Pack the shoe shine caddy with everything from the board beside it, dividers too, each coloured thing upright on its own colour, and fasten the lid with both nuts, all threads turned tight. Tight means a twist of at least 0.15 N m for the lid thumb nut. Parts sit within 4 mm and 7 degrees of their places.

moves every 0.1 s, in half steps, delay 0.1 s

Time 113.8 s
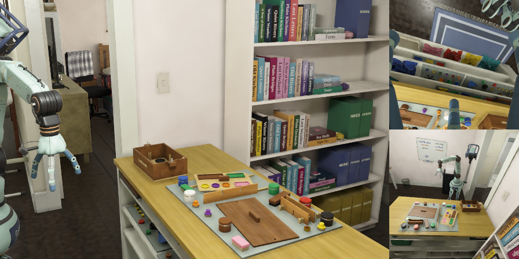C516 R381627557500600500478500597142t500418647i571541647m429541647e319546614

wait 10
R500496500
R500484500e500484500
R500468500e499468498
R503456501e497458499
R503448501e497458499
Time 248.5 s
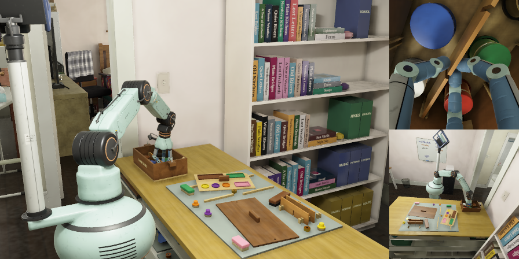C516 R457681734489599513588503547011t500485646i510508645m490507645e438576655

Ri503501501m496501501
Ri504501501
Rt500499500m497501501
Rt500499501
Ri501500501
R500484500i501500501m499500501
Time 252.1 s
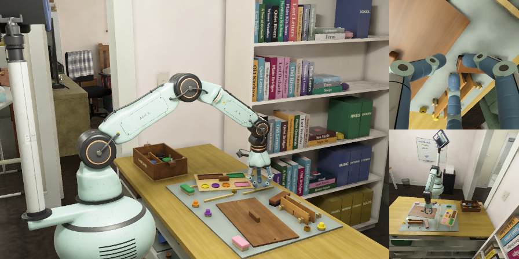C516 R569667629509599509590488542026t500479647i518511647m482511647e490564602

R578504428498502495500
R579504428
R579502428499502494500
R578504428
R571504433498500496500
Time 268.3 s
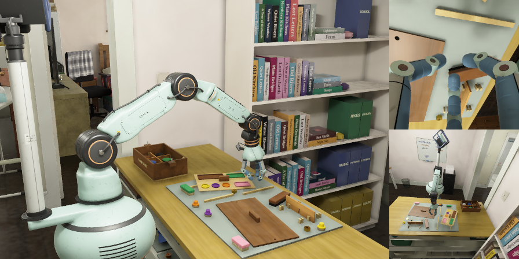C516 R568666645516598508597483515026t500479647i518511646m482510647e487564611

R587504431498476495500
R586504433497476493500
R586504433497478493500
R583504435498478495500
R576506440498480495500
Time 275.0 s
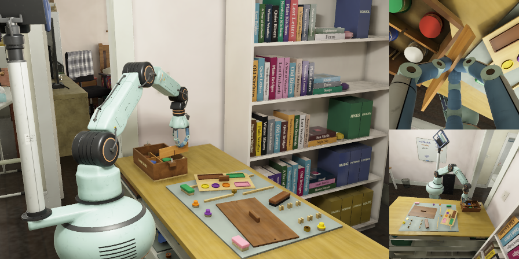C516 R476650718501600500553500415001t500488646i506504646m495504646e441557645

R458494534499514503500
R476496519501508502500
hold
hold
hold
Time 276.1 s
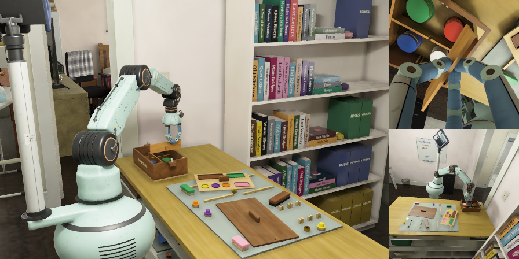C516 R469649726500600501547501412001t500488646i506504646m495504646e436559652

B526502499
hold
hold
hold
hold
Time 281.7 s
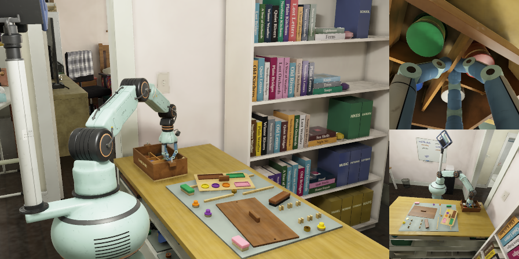C516 R465677734501600497546496411001t500488646i506504646m495504646e435576665

R500512500
R500512500
R500508500
hold
hold
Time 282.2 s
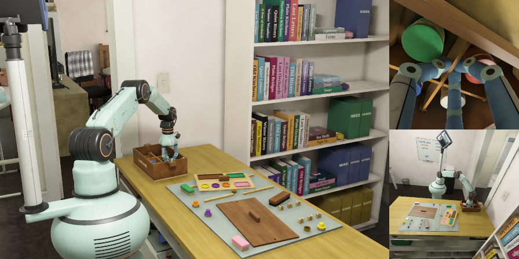C516 R465680734501600497546497411001t500488646i506504646m495504646e435577665

Rt500509495i490494493m510494493
Rt500501500i499500500m501500500
Rt500498500i502501500m498501500
Rt500496500i503502500m497502500
R500502500
hold
Rt500501500i501500500m499500500
Rt500502500i503501500m496501500
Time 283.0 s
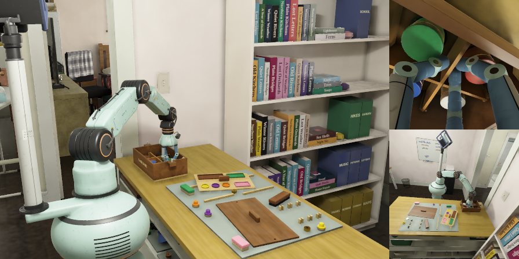C516 R465680734501600497546497411009t500484646i509506646m492506646e435577665

hold
Ri503501500m496501500
hold
hold
Rt500499500
R499484498
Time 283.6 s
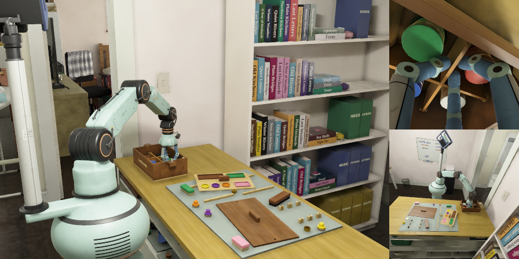C516 R465680734501600497546497411013t500486646i512507646m487507646e435577665

R498454495500496500500
R501434488502488499500t500489500i510506500m491506500
R512434484503476501500t500490500
R522450479501468502500
R528466479499464503500i504502501
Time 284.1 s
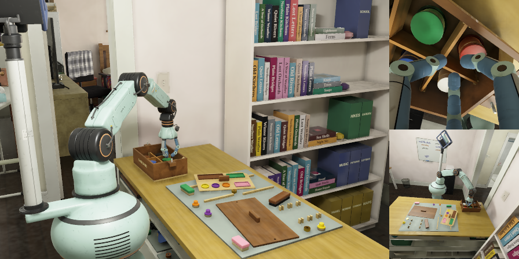C516 R466667732501600498557498418030t500476646i520511646m481511646e435566661

R530480480501464502500
R530490480501462502500
R533494481500462500500
R533498481500464500500
R530500480501464502500
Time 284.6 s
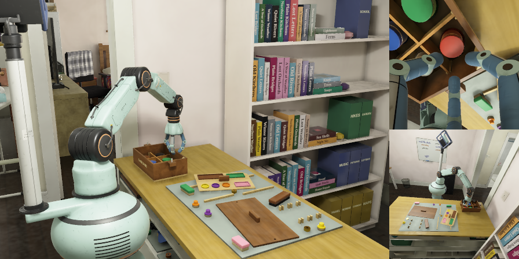C516 R475663726501600499582499442035t500475646i522513647m478513646e439562657

R530500480503464501500
R531500482502464499500
R531500482500464500500
R531502482501464502500
R533502481503464501500
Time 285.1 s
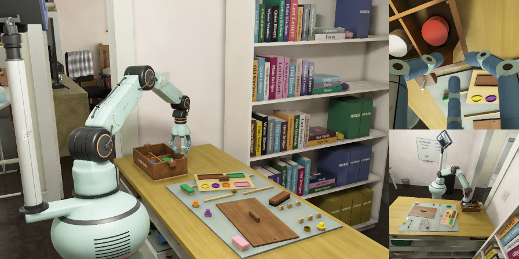C516 R483663721500600500596500473035t500475646i522512647m478513646e444561654

R533500481502462499500
R530500480500464500500
R530500480500464500500
R531500482502464499500
R533500481502462499500
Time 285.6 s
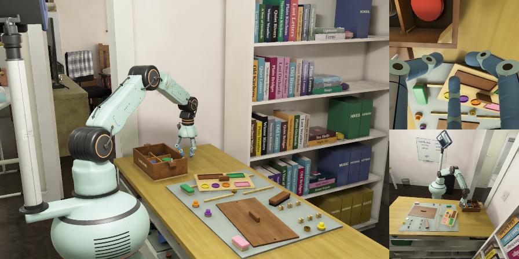C516 R492663716500600502600500508035t500475646i522512647m478513646e448560651

R530502480502464499500
R532502479502464499500
R531500482502464499500
R531500482502462499500
R531500482502464499500
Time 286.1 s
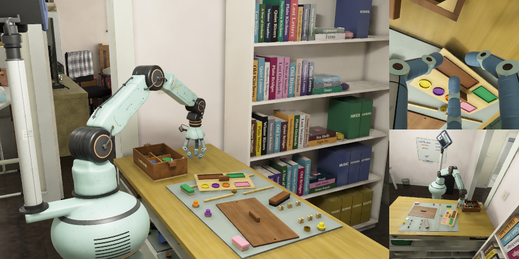C516 R501663710500600503591499541035t500475646i522512647m478513646e453560649

R533500481502464499500
R533500481502464499500
R531500482502462499500
R531500482502464499500
R531500482502464499500
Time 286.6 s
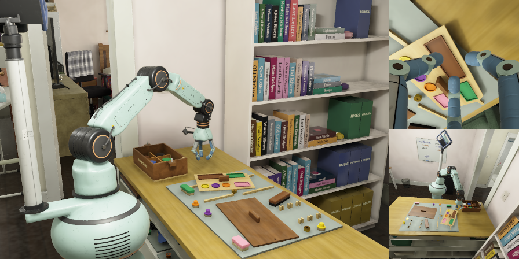C516 R509663705499600505571497570035t500475646i522512647m478513646e458561646

R532500479502462499500
R532502479501462497500
R532502479501464497500
R531500482502464499500
R531500482504464498500
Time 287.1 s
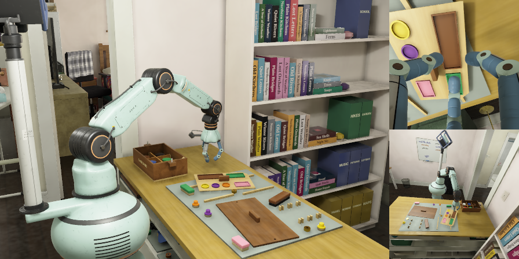C516 R518663700498600506543495590035t500475646i522512647m478513646e462563643

R533500481503464497500
R531500482501464497500
R531504482501464497500
R531508482504464498500
R529516481504464498500
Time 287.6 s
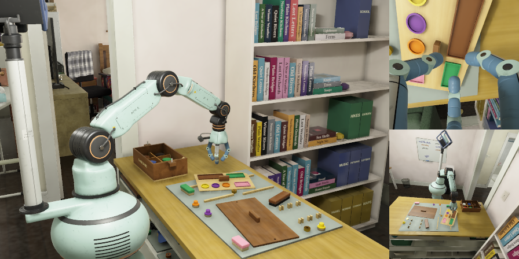C516 R527664695498600507510493599035t500475646i522512647m478513646e468565640

R529528481501466497500
R522542486501474497500
R515550494501486497500
R505540498502494499500
R502520499500498500500
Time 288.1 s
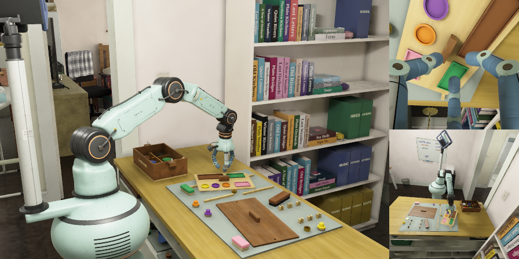C516 R532674691498600508487491599035t500475646i522512647m478513646e472572640

hold
hold
hold
R500516500
R500534500
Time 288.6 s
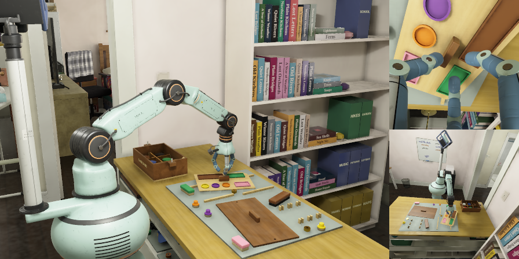C516 R533676691498600508486491599035t500475646i522512647m478513646e472574640

R500540500
R498536501
R500520500
R500508500
hold
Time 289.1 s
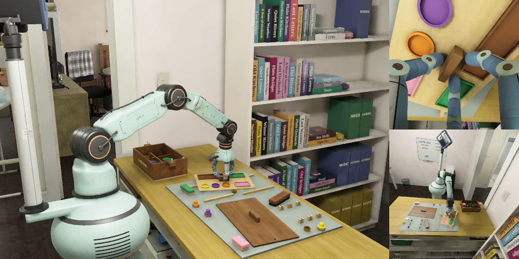C516 R533683691498600508486491599035t500475646i522512647m478513646e474578641

Rt500505500i495497500m503498500
hold
Ri495497499m503498500
Rt500505500i495497499m503498500
Ri495498500m503498500
Rt500502500i496498500m503498500
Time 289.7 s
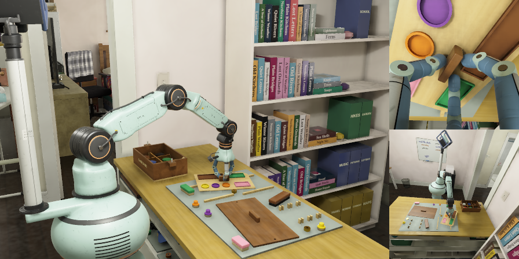C516 R533683691498600508486491599023t500481647i516509646m482511646e474578641

Rt500498500i496498500m504498500
Ri495497500m504498500
Ri500499500m504498500
Ri501500500m504498500
Rm504497500
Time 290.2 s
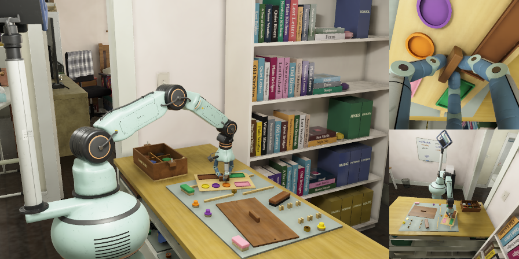C516 R532683691498600508486491599017t500480647i512507647m488508646e474578641

Rm504497500
Rm504497500
Rm504497500
Rm505497500
Rm505497500
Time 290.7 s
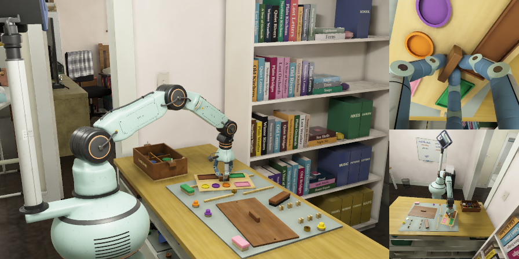C516 R533683691498600508486491599015t500479647i513508647m491505647e474578641

Rt500506497i493496496m507496495
Rt500516493i481489488m518489486
Rt500524487i472484479m526484475
Rt500524486i475485479m526483475
Ri476486480
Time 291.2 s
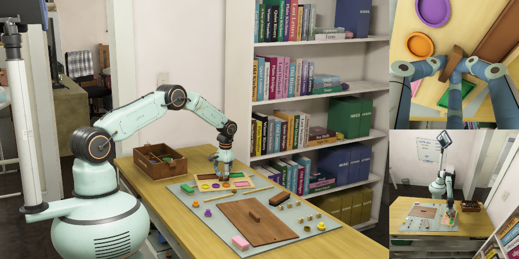C516 R532683691498600508486491599005t500482646i507504643m497504645e474578641

Rm525483477
hold
hold
R500468500
R498436501500502500500
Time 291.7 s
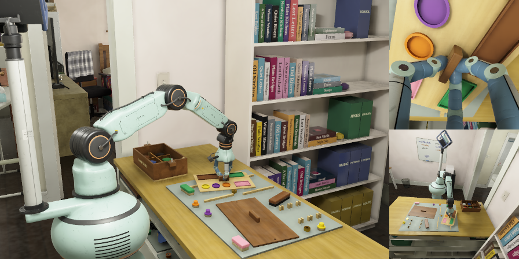C516 R533681691498600508486491599005t500482645i507504643m497504645e473576641

R489414505500504500500
R479410512498508501500
R465414524498516501500
R447428534497524503500
R432448543497532503500
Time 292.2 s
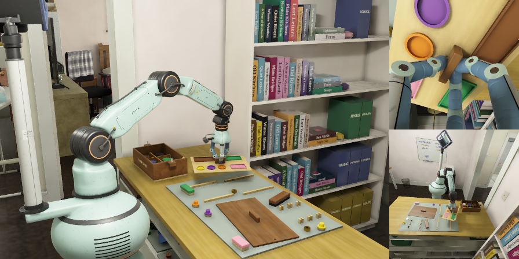C516 R523657697498600508502492600005t500482645i507504643m497504645e465562640

R425470549496536502500
R422486550496536502500
R422498550497536503500
R422502552497536503500
R423504549496536502500
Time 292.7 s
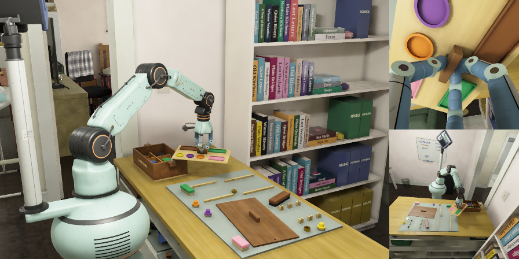C516 R502655711498600505535496593005t500482645i507504643m497504645e453557646

R422504550496536502500
R420504551496536502500
R420504551498536501500
R422504550498538501500
R422502550498538501500
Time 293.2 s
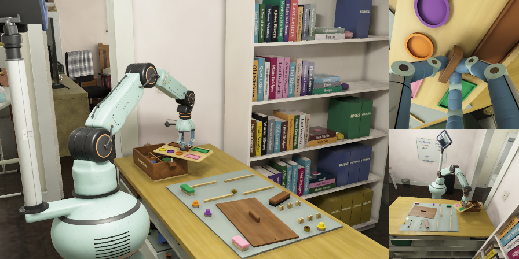C516 R482656723499600503562498578005t500482645i507504643m497504645e442558653

R420504551498536501500
R422504550496536502500
R423502549498536501500
R425504549498536501500
R433508545498532501500
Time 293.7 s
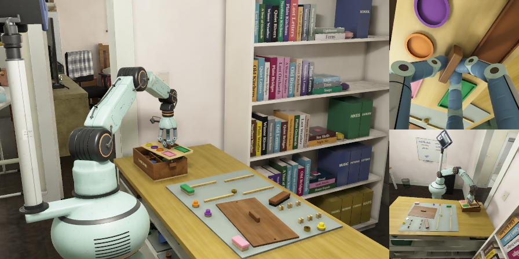C516 R461657737499600501585500552005t500482645i507504643m497504645e432564661

R451522533498522501500
R472534517500512500500
R489524505501506502500
R496508502
hold
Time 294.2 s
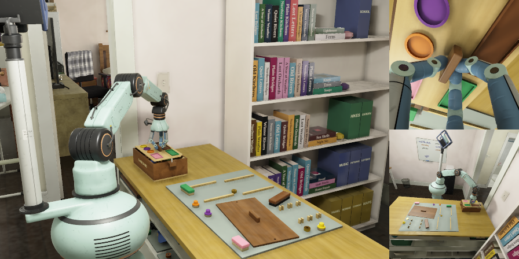C516 R454663742499600500591501542005t500482645i507504643m497504645e429570664

hold
R500502500
R501504502501500497500
R501508502
R500512500
R501516497
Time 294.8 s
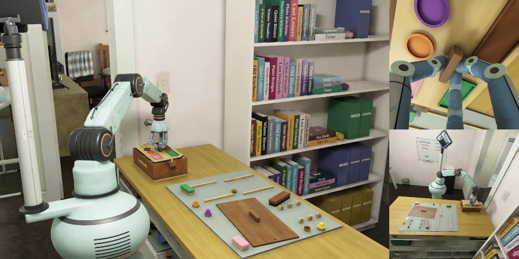C516 R454664742500600501591500542005t500482645i507504643m497504645e429571665

R502520499
R500526500
R500530500
R500530500
R500526500
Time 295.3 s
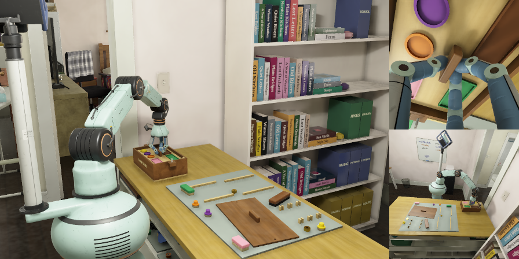C516 R454671742500600500591500542005t500483645i507504643m497504645e430574666

R500514500
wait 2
R500500500t500518491i481489486m519486484
Rt500506497i493496496m507495495
Rt500499500i501500500m499500500
Rt500497500i503501500m498501500
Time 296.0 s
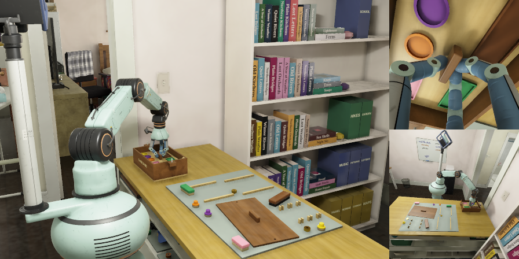C516 R454674742500600501591500542007t500481645i508505644m496505645e430575667

Rt500496500i504502500m496502500
Rt500494500i508504501m486506500
Rt500493501i508505502m483507501
Rt500498501i507504502m488505501
Rt500503501m495502501
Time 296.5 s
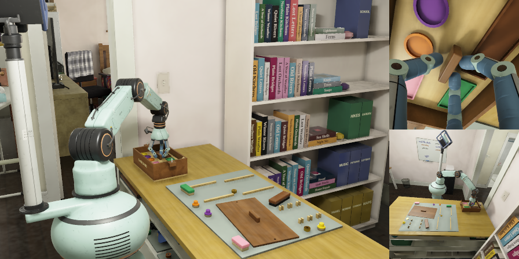C516 R454674742500600501591500542029t500473646i517510645m481511646e430575667

Ri503501501
Ri502501501
hold
hold
R505470496500502500500
R512444488500504500500t500499500i501501500m499500500
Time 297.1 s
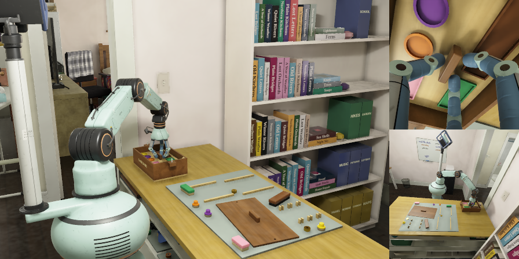C516 R454673742500600500591500542029t500478647i519511646m481512646e430574666

R535444465501508497500
R557466442500512496500
R571484429501514493500
R576498425501516493500
R575504423501516493500
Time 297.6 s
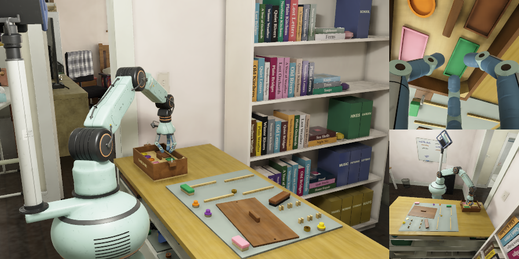C516 R467663729504600502594496533031t500477647i520512647m480512646e435559657

R578504424503516492500
R578504424503516492500
R576504425502518495500
R575504423502518495500
R577504422503516492500
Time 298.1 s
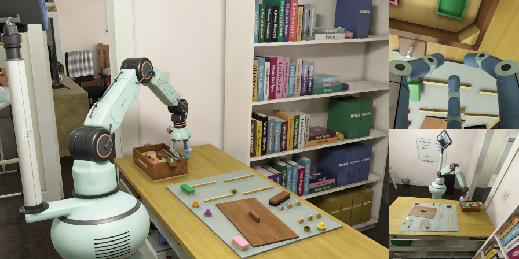C516 R488665708510599504598490517031t500477647i520512647m480512646e443551647

R576504425503516492500
R576504425503516492500
R576504425503516492500
R576504425504516494500
R578504424506516493500
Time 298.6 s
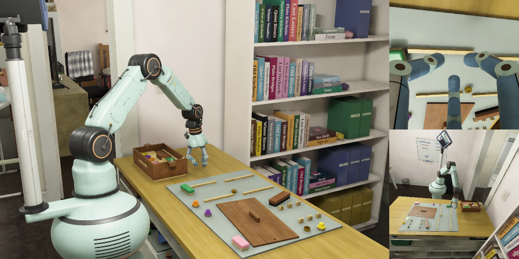C516 R510666687517598505599483501031t500477647i520512647m480512646e452547638

R576506425506516493500
R576504425504516494500
R576504425504516494500
R576506425506516493500
R575506423506516493500
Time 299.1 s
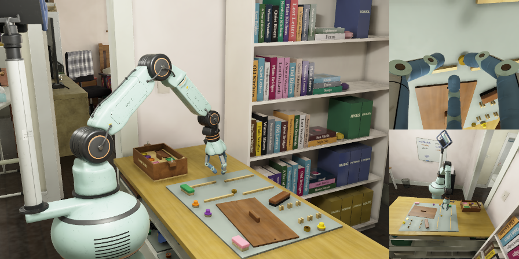C516 R531667666523597507597478486031t500477647i520512647m480512646e463547628

R577504422506516493500
R578504424506516493500
R576504425506516493500
R576504425506516493500
R578504424506516493500
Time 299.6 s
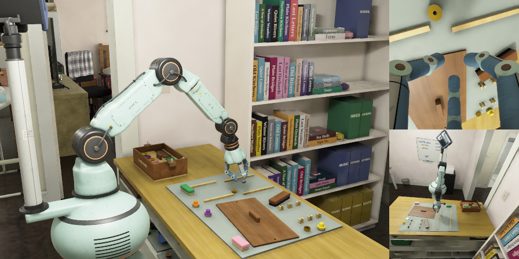C516 R554668643530595509591474468031t500477647i520512647m480512646e474551617

R576506425506516493500
R576506425508516494500
R576506425508516494500
R577504422508514492500
R576504425508514492500
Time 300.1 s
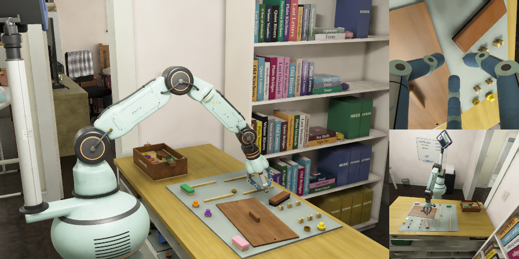C516 R573670624536593511585473455031t500477647i520512647m480512646e484559605

R576504425508516494500
R576506425508516494500
R576506425508514494500
R576506425508514494500
R578504424508516494500
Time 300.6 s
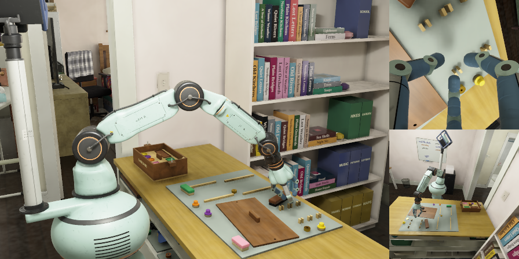C516 R596671601542590513575473440031t500477647i520512647m480512646e494572591

R577504427508516494500
R573506428508514494500
R568510432508512492500
R549522452506508493500
R526534475505504496500
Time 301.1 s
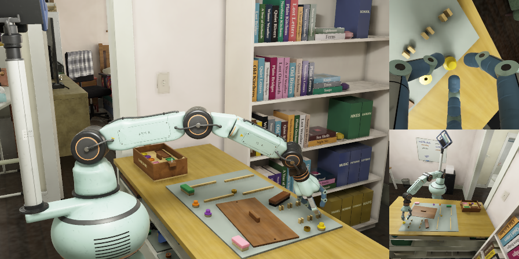C516 R614674583548587514567475430031t500477647i520512647m480512646e501596579

R511524491
hold
hold
hold
R503514503
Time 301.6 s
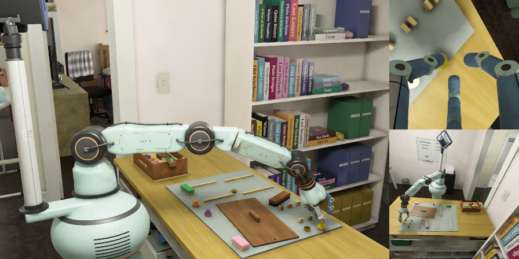C516 R616677582549586515566475429031t500477647i520512647m480512646e501601578

R503530503
R503536501
R503530501
R500518500
hold
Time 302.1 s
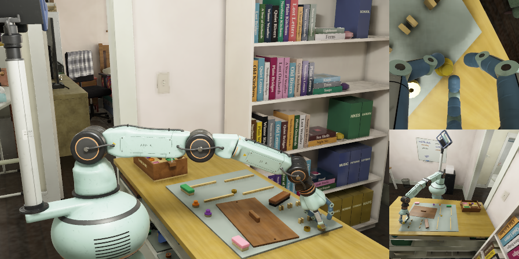C516 R616684583548586515566475429031t500477647i520512647m480512646e501609578

hold
R500500500t500506500i495497500m505497500
Rt500503500i498499500m502499500
Rt500505498i494496498m506497498
Rt500505500i496497500m504497500
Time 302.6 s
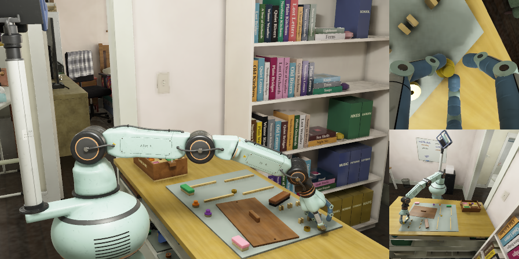C516 R616684583549586515566475429024t500480647i518510647m482510647e501609578

Rt500502500m501499500
Rt500499500i497499501m499500500
Ri496498500
Rt500505498i496498498m505496498
Rt500509497i493496496m510493496
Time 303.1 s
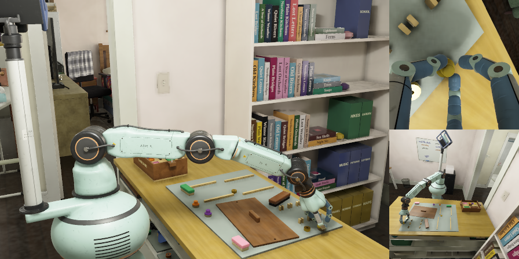C516 R616684583549586515566475429020t500480646i512507647m483511646e501609578

Rt500512496i490494494m514491494
Rm513490493
Ri495497497
Rt500509496
Rm508491495
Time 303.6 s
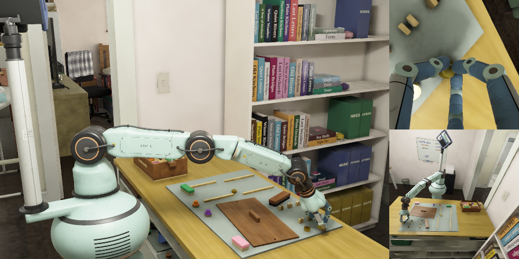C516 R616684583549586515566475429008t500485646i505502642m489511645e501609578

hold
R498496501
R488478512496496502500t500506497i501501500m504493497
R473462527495492502500
R451464548492484506500m505493497
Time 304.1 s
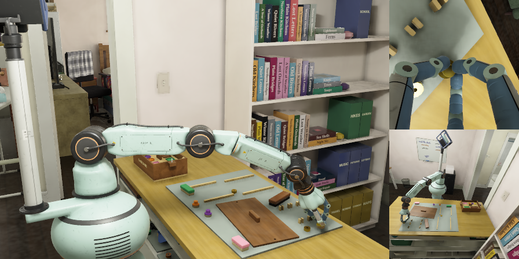C516 R613680585548587514568474432009t500485646i506503642m488511645e501598580

R430478564488476508500i499499500
R421486574486472508500t500507497m506492496
R421488574487472510500t500508497i497499499m507492496
R421488574487472510500t500509496i496498498m509491495
R420488575489472509500
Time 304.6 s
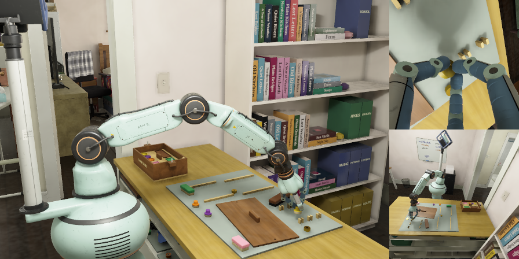C516 R593676604538591514584472454008t500485646i505503642m489511646e495574593

R418488576489470509500i497498498
R420488575490470511500
R422488576491470510500
R422488576491470510500
R423488573491472510500
